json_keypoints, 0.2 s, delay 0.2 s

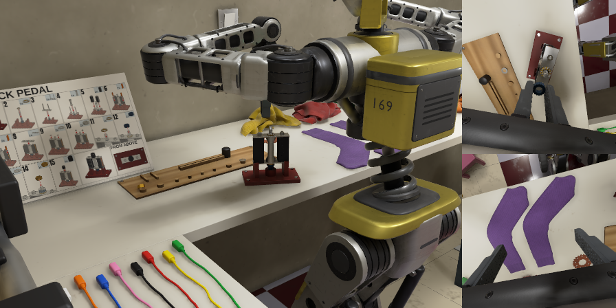R 300 -291 1053, 0 0 -100, 0 100 0, 110. L 321 61 1010, 0 0 -100, -87 49 0, 19. Base. Camera -619 805 1347, 78 -52 -36, -57 -82 -3
{"right": {"points": [299.7, -291.0, 1172.9, 299.7, -356.0, 1052.9, 299.8, -226.0, 1053.0]}, "left": {"points": [320.2, 61.1, 1129.5, 303.7, 70.9, 1009.4, 337.8, 51.6, 1009.6]}, "base": [0.0, 0.0, 0.000]}

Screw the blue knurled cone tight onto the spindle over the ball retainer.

{"right": {"points": [299.5, -291.1, 1172.3, 299.5, -356.0, 1052.3, 299.5, -226.0, 1052.3]}, "left": {"points": [306.6, 56.8, 1121.5, 296.6, 59.4, 1001.5, 315.9, 53.2, 1001.5]}}
